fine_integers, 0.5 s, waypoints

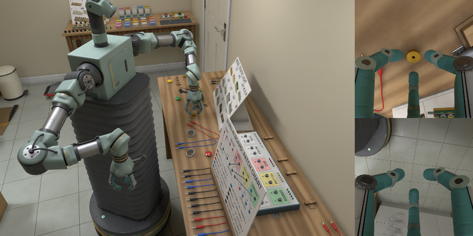R 302 -384 107, -2 -2 -100, 29 -96 1, 35, tips 0 -25 147, 22 13 147, -22 13 147. L 359 319 37, 0 0 -100, -35 94 0, 40, tips 0 28 146, 25 -14 146, -24 -14 146. Base. Camera 838 -1031 1016, -33 74 -58, 93 37 -4
30249,-38387,10729,30908,4547,-311,3528,0,-2544,14697,2184,1337,14684,-2233,1308,14686,35864,31910,3715,5612,-30907,6,4010,0,2774,14645,2469,-1401,14639,-2407,-1434,14645,0,0,0

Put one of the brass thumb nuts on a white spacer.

30234,-38370,10741,30911,4548,-311,3511,0,-2541,14702,2199,1334,14701,-2231,1315,14705,35938,31797,1512,5613,-30922,19,4052,0,2834,14644,2478,-1409,14634,-2391,-1438,14650,2,-1,-2
